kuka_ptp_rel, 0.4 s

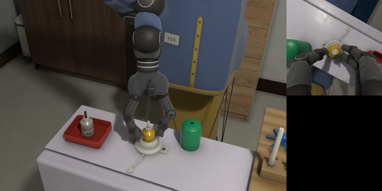R joints 138 20 -117 119 -55 15 -103, 684 44 980, 32 14 -94, 40 -92 0, 41, tips 0 -32 177, 15 31 178, -15 31 178. Torso joints 469. Camera 1391 299 1671, -75 -29 -60, -36 93 0

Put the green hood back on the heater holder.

PTP_REL {A1 1.01, A2 0.08, A3 0.59, A4 -0.82, A5 -0.79, A6 2.44, A7 -0.79}
GRIP(57.7)
SET_thumb({thumb_x 0.0, thumb_y -11.2, thumb_z 0.1})
SET_index({index_x 0.0, index_y 11.8, index_z 0.1})
SET_middle({middle_x 0.0, middle_y 11.9, middle_z 0.1})
